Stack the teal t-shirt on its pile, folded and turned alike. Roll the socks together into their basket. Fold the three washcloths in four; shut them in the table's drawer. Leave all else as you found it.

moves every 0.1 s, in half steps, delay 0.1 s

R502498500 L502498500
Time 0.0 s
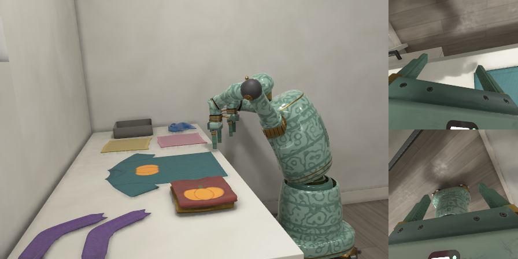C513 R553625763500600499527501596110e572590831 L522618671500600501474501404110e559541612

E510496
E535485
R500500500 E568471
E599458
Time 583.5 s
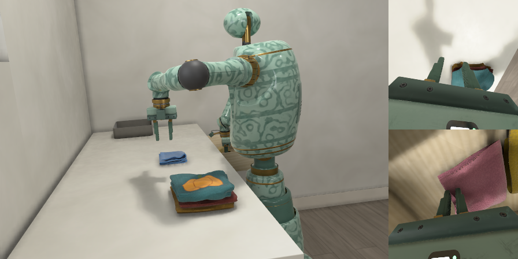C513 R537654733500600500503500600012e569540759 L465581566500600500600500499041e498516502

R523500503
R521498504
R521498504
R523500503
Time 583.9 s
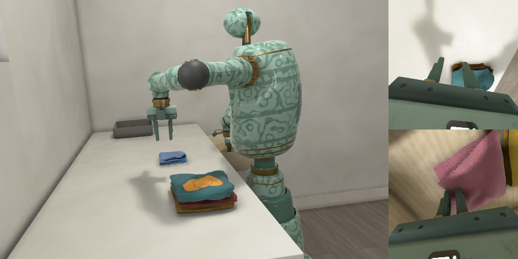C513 R542654734500600500503500600012e572539759 L465581566500600500600500499041e498516502

R521500502
R517500502
R511498501
R506498501
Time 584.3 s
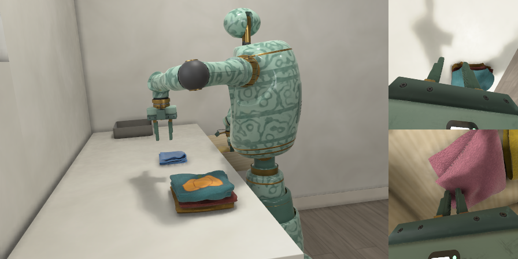C513 R546654734500600501503499600012e575538760 L465581566500600500600500499041e498516502

hold
hold
R500488500
R503472499497500501505
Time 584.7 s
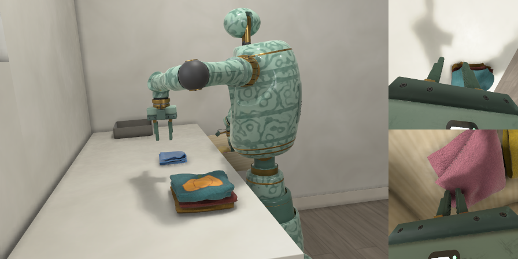C513 R546654734500600501503499600012e575538760 L465581566500600500600500499041e498516502

R503456499
R500446500500502500508
R495444502500504500500
R489446504500506500507
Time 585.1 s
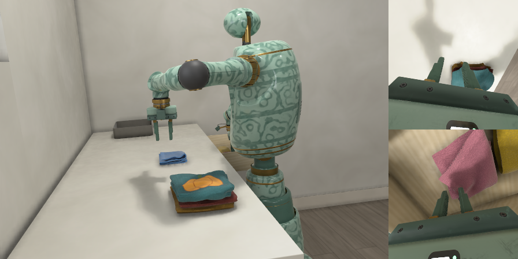C513 R546644734500600500503500600024e581532760 L465581566500600500600500499041e498516502

R482448504500506500500
R476448508500506500506
R468450511500506500500
R463452511500506500503
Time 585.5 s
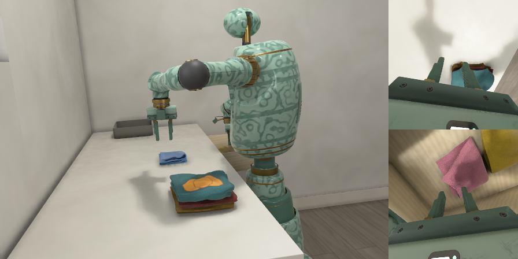C513 R542632736499600500508500600037e586526760 L465581566500600500600500499041e498516502

R469464509499506497500
R479476507
R488488505500502500500
hold
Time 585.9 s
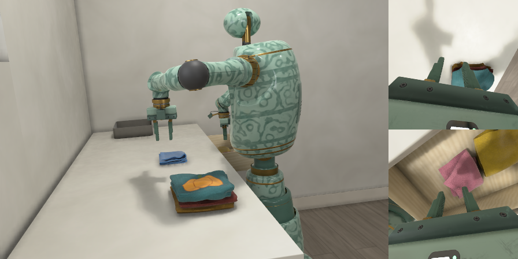C513 R536626737500600499511501599040e587524760 L465581566500600500600500499041e498516502

hold
hold
R504510496500498500494
R509524491500496500483
R511536488500496500500
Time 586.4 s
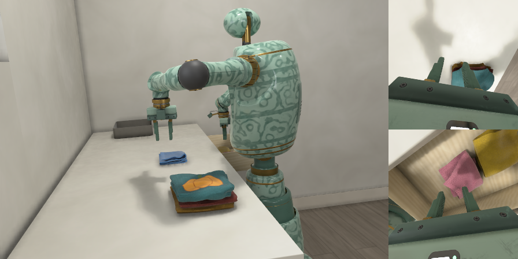C513 R536626737500600499511501599034e587524760 L465581566500600500600500499041e498516502

R513544488502496501489
R513550488502496501500
R512550490500494500497
R509550491
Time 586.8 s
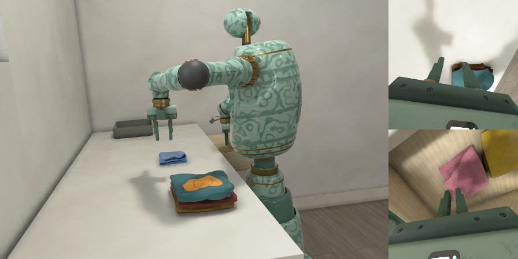C513 R539635735500600500508500600012e582529761 L465581566500600500600500499041e498516502

R507552495
R506552496
R506548496e469528495
R504538497
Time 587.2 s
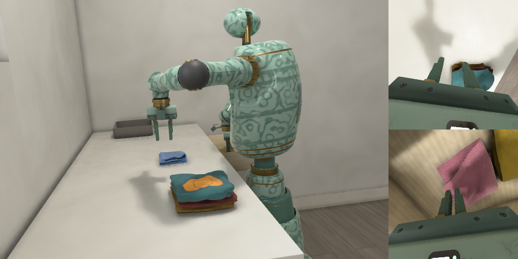C513 R540647734500600500506500600008e577535760 L465581566500600500600500499041e498516502

R500526500502500501503
R502514501502498501503
R500504500500500500496
hold
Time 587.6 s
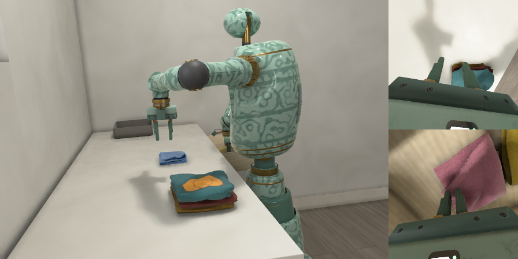C513 R540653733500600500506500600011e573539759 L465581566500600500600500499041e498516502

R500498500500500500500
hold
hold
R501500498
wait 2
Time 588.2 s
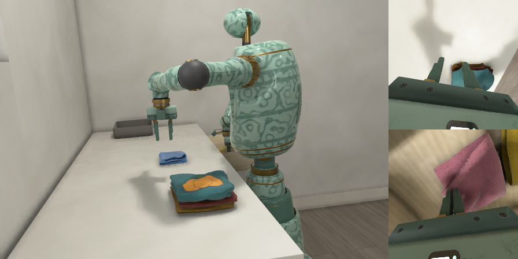C513 R540653733500600500506500600004e573539759 L465581566500600500600500499041e498516502

hold
R500500500
R500502500
R500504500
R502504501
R502504501
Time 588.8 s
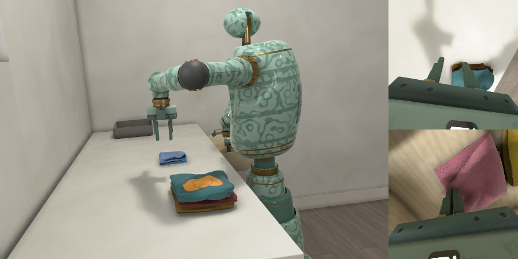C513 R540654733500600500506500600004e572540759 L465581566500600500600500499041e498516502

R500504500
R500504500
R500504500
R500506500
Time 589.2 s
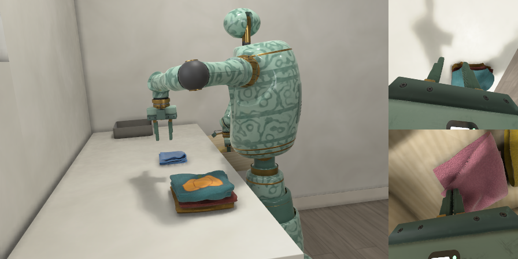C513 R540655733500600500506500600004e572540759 L465581566500600500600500499041e498516502

R500506500
R500504500
R500504500
hold
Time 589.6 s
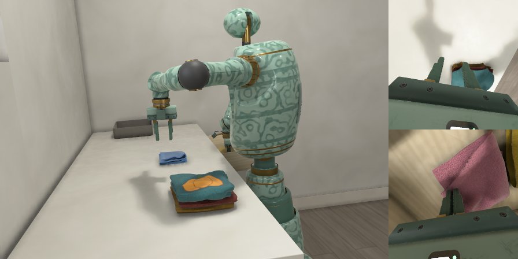C513 R540656733500600500506500600004e571541759 L465581566500600500600500499041e498516502

R500502500
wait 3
R497500501
R495500502
R490500502
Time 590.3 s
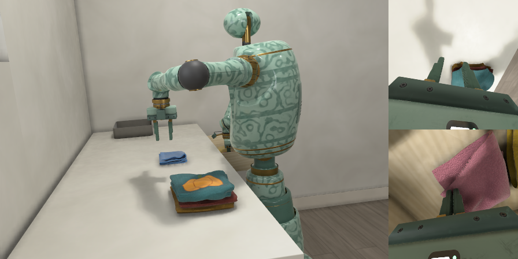C513 R540657733500600500506500600004e571541759 L465581566500600500600500499041e498516502

R487500503
R486500502
R486500502
R486500502
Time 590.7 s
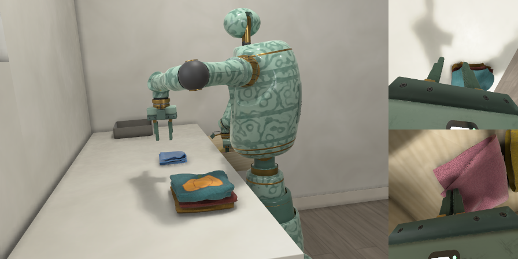C513 R538657734500600500506500600004e570542759 L465581566500600500600500499041e498516502

R486500502
R490500502
R494500499
hold
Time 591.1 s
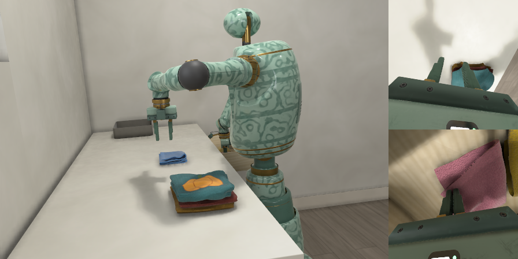C513 R535656734500600500506500600004e568542759 L465581566500600500600500499041e498516502

hold
hold
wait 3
R500486500500506500504
R500470500500514500507
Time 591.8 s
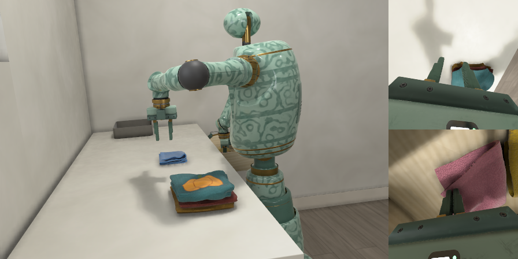C513 R535656734500600500507500600004e568542758 L465581566500600500600500499041e498516502

R502462501500522500500
R502462501500528500503
R502470501500532500500
R503478499500534500504
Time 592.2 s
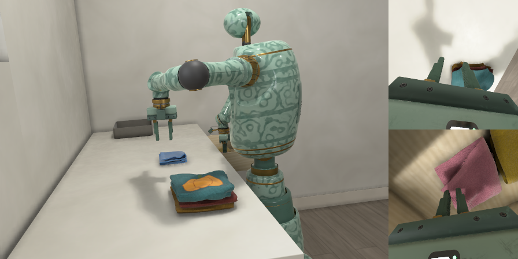C513 R535648734500600500524500597014e572538760 L465581566500600500600500499041e498516502

R504484500500536500500
R503484499500536500503
R504486500500536500500
R505486498500534500504
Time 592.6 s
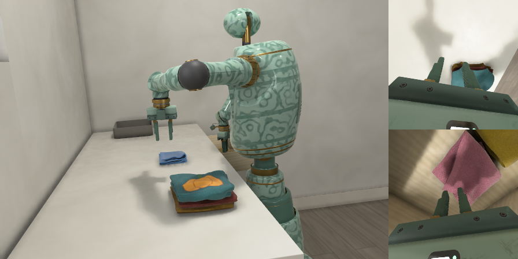C513 R535645734500600500548500588021e575536760 L465581566500600500600500499041e498516502

R505488498500534500500
R505488498502536501503
R507490499502536501500
R507490499500534500504
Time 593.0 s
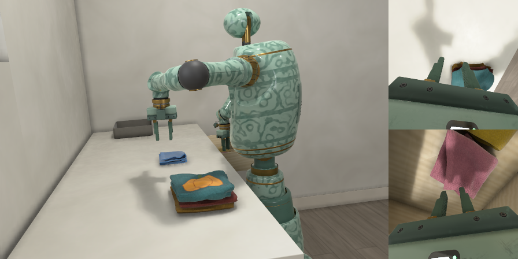C513 R537642734500600500569500572028e577534760 L465581566500600500600500499041e498516502

R507492499500534500500
R507494499500534500503
R510494498500534500500
R510494498500536500504
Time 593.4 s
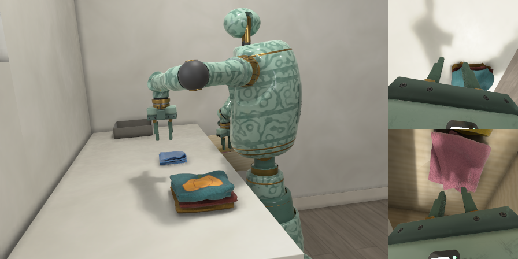C513 R538641734500600499585500552035e579533761 L465581566500600500600500499041e498516502

R508496497502536501500
R508498497502534501500
R508498497500526500500
R507498499500518500500
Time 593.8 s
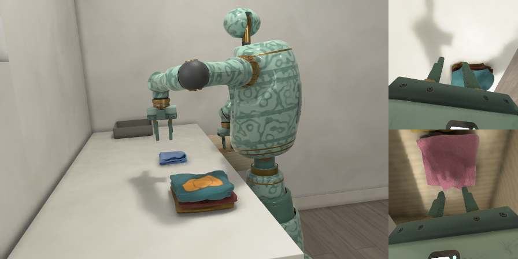C513 R540640733500600500596500529039e580532761 L465581566500600500600500499041e498516502

R503500499500510500500
R500500500
hold
hold
R501504498500504500500
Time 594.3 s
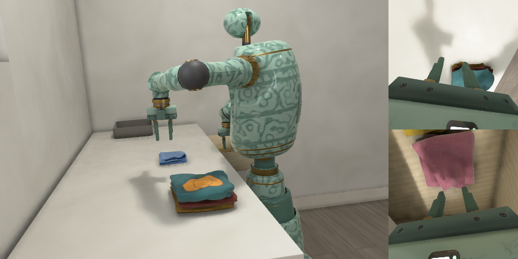C513 R540640733500600500597500523039e581532761 L465581566500600500600500499041e498516502

R502512496500508500500
R502518492500512500500
R500522491500516500500
R501524494503518499500
